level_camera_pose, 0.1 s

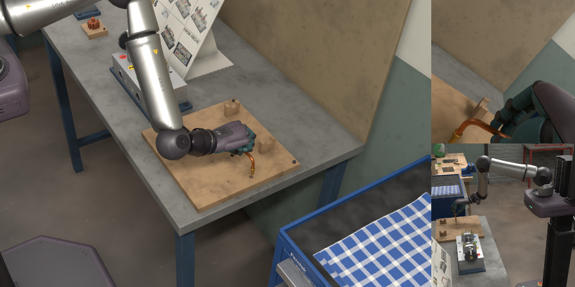R 96 904 942, 42 87 26, 75 -50 44, 4, tips 15 36 124, 24 55 126, 6 56 125, -10 41 57, -22 41 52. Base. Camera 971, 2 69 73, 100 -3 0
R524726486542587526575450544004t500500500i500500500m500500500r500500500l500500500 B500500500

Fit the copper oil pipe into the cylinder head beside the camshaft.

R523724487542587526575450544000t501510497i499494498m500496498l500501499
